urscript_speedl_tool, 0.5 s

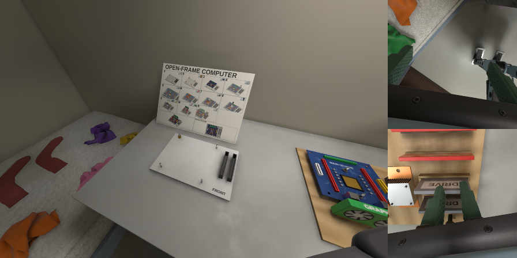R 805 323 170, 0 100 0, 15 0 99, 22. L -490 336 53, 1 100 -1, 99 0 17, 110. Base. Camera 438, 0 66 75, 100 0 0

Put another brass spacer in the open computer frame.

speedl(in_tool([0.001, 0.000, -0.001, 0.00, -0.01, 0.00]), a=5) # right
rq_move(203) # right
speedl(in_tool([0.000, 0.000, 0.000, 0.00, 0.00, 0.00]), a=5) # left
rq_move(0) # left
set_base([-0.066, -0.108, 0.000])
